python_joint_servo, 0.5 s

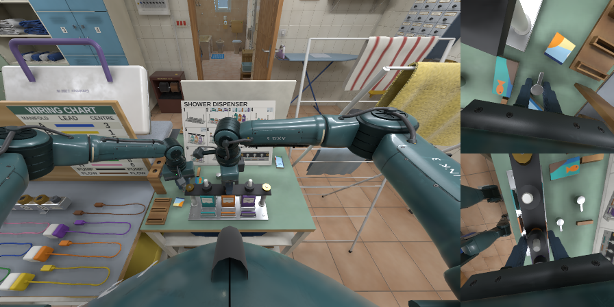R joints 86 15 -97 97 -94 82 167, 412 5 136, 0 0 -100, 100 9 0, 42. L joints 84 34 -115 84 87 -62 -118, 491 194 16, 0 1 -100, -18 98 1, 23. Torso joints 451. Base. Head 0 44. Camera 112 0 564, 72 0 -69, 0 -100 0
right.servo_j([1.507, 0.255, -1.692, 1.688, -1.649, 1.439, 2.920])
right.gripper.move(0.042)
left.servo_j([1.466, 0.592, -2.013, 1.470, 1.525, -1.075, -2.052])
left.gripper.move(0.023)
torso.move(0.451)
base.move(0.000, 0.000, 0.000)
head.move(-0.002, 0.760)

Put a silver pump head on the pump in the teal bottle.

right.servo_j([1.518, 0.253, -1.701, 1.684, -1.636, 1.433, 1.991])
left.gripper.move(0.014)
